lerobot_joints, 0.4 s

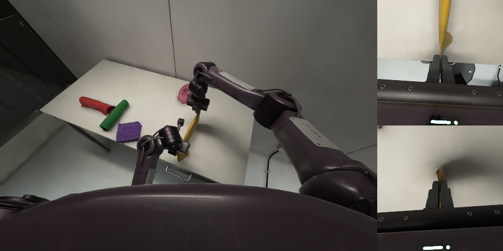R joints 70 9 -77 54 -81 -31 -27, 590 -54 1043, 15 -6 -99, -39 -92 0, 2. L joints -13 -9 -14 119 -61 -101 48, 363 44 1043, 21 -8 -97, -39 -92 0, 2. Torso joints 945. Base. Head 0 58. Camera 125 0 1641, 53 0 -85, 0 -100 0
{"right_j1.pos": 69.7, "right_j2.pos": 8.6, "right_j3.pos": -76.6, "right_j4.pos": 54.3, "right_j5.pos": -81.4, "right_j6.pos": -30.6, "right_j7.pos": -26.7, "right_grip.pos": 2, "left_j1.pos": -13.3, "left_j2.pos": -9.1, "left_j3.pos": -14.2, "left_j4.pos": 119.2, "left_j5.pos": -61.1, "left_j6.pos": -100.6, "left_j7.pos": 47.5, "left_grip.pos": 2, "t1.pos": 945.1, "forward.pos": 0.0, "left.pos": 0.0, "turn_left.pos": 0.0, "pan.pos": 0.0, "tilt.pos": 58.1}

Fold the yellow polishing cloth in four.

{"right_j1.pos": 72.1, "right_j2.pos": 8.4, "right_j3.pos": -80.3, "right_j4.pos": 55.7, "right_j5.pos": -81.2, "right_j6.pos": -27.7, "right_j7.pos": -24.2, "right_grip.pos": 3, "left_j1.pos": -14.1, "left_j2.pos": -7.8, "left_j3.pos": -15.1, "left_j4.pos": 121.3, "left_j5.pos": -57.8, "left_j6.pos": -100.2, "left_j7.pos": 45.7, "left_grip.pos": 3, "t1.pos": 945.2, "forward.pos": 0.0, "left.pos": 0.2, "turn_left.pos": 0.0, "pan.pos": 0.0, "tilt.pos": 58.0}
